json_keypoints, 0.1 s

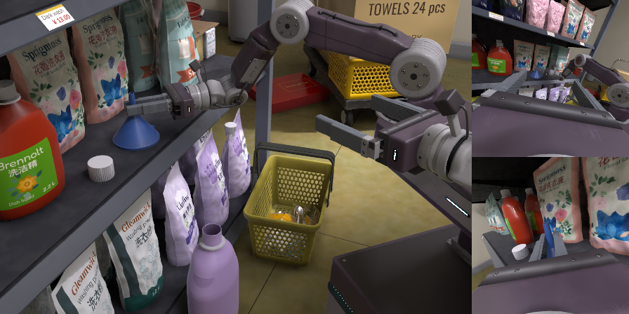R 623 -501 587, 100 0 -1, 0 -100 -1, 17. L 369 42 782, 26 -96 -7, -97 -26 1, 110. Camera 799 667 1154, -31 -80 -52, -93 36 0
{"right": {"points": [502.6, -501.0, 587.5, 622.6, -482.4, 587.0, 622.6, -519.6, 586.8]}, "left": {"points": [338.5, 158.1, 791.1, 306.3, 25.7, 782.9, 432.0, 59.1, 782.0]}}

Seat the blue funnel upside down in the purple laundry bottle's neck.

{"right": {"points": [501.4, -500.9, 588.9, 621.4, -490.3, 588.4, 621.4, -511.3, 588.4]}, "left": {"points": [338.5, 158.0, 790.9, 306.3, 25.6, 782.8, 431.9, 59.0, 782.0]}}
